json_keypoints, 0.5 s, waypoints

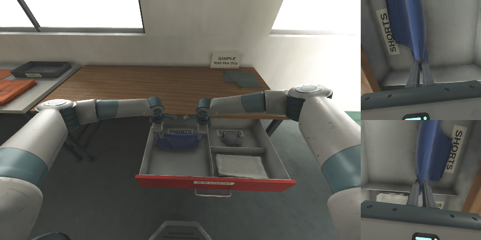R 629 -93 787, 11 0 -99, 99 0 11, 10. L 630 134 787, 10 0 -99, -99 0 -10, 8. Base. Head 2 46. Camera 138 3 1444, 69 2 -72, 4 -100 0
{"right": {"points": [615.8, -93.0, 906.0, 613.9, -93.1, 785.1, 643.5, -93.2, 788.3]}, "left": {"points": [617.5, 134.6, 906.3, 616.2, 134.1, 785.5, 643.8, 134.2, 788.4]}, "base": [0.0, 0.0, 0.000], "head": [0.035, 0.803]}

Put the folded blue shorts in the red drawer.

{"right": {"points": [534.4, -93.0, 821.4, 534.5, -93.0, 700.7, 560.0, -93.0, 703.4]}, "left": {"points": [536.4, 135.1, 821.7, 536.6, 134.8, 701.1, 561.0, 134.8, 703.6]}, "head": [0.038, 0.804]}
